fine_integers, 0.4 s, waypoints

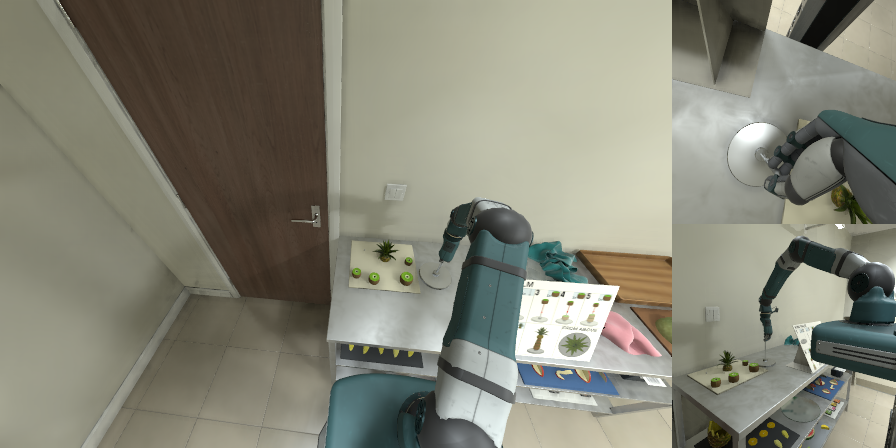R 646 -217 170, 52 -30 -80, -69 40 -60, 7, tips 15 31 124, 24 54 125, 6 53 126. Base. Camera 21 182 918, 71 8 -70, 11 -99 0
64640,-21737,17041,-13600,23475,-7832,675,1550,3147,12430,2404,5356,12535,642,5287,12588,0,0,0

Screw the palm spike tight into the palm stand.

64663,-21825,17064,-13505,23547,-7882,0,1657,4823,11953,2250,4806,12287,544,4600,12224,14,0,-2
